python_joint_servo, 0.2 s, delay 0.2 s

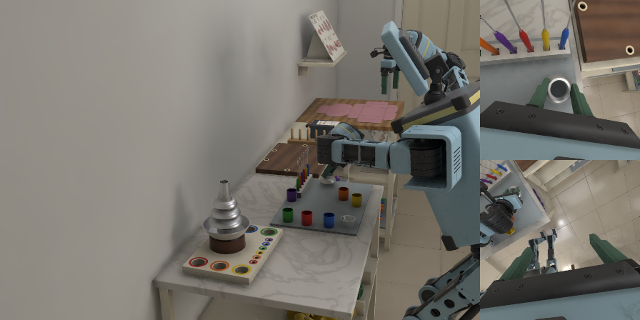R joints 160 58 -91 107 -56 115 -123, 387 -302 1196, 0 1 -100, 0 -100 -1, 110. L joints 112 -3 -98 82 53 -79 87, 558 -102 862, 52 -4 -85, -7 -100 0, 41. Torso joints 392. Base. Camera -383 1779 1676, 56 -76 -34, -81 -58 -4
right.servo_j([2.795, 1.005, -1.590, 1.868, -0.973, 2.003, -2.146])
right.gripper.move(0.110)
left.servo_j([1.954, -0.048, -1.702, 1.430, 0.929, -1.374, 1.522])
left.gripper.move(0.041)
torso.move(0.392)
base.move(0.000, 0.000, 0.000)

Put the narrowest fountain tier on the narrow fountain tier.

right.servo_j([2.795, 1.005, -1.591, 1.869, -0.973, 2.002, -2.145])
left.servo_j([2.025, 0.150, -1.642, 1.655, 0.980, -1.465, 1.537])
left.gripper.move(0.033)
